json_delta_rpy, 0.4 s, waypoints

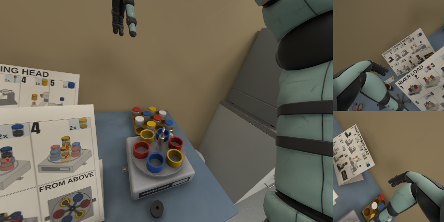R 537 -156 431, 0 0 -100, 100 0 0, 81, tips 13 -10 103, 18 89 104, 3 89 105. L 457 267 455, 0 0 -100, -100 0 0, 81, tips 13 10 103, 18 -89 104, 3 -90 105. Base. Head -38 15. Camera 238 -57 417, 64 -59 -49, -58 -79 19

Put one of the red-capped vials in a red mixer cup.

{"right": {"position": {"x": 54.2, "y": -35.3, "z": -48.0}, "rotation": {"roll": -0.1, "pitch": 0.3, "yaw": -3.8}, "grip": 0.84, "thumb": {"thumb_x": 0.2, "thumb_y": 9.3, "thumb_z": 1.0}, "index": {"index_x": -0.1, "index_y": -9.5, "index_z": 1.2}, "middle": {"middle_x": 0.0, "middle_y": -9.3, "middle_z": 0.0}}, "left": {"position": {"x": 0.8, "y": -0.4, "z": -0.3}}}
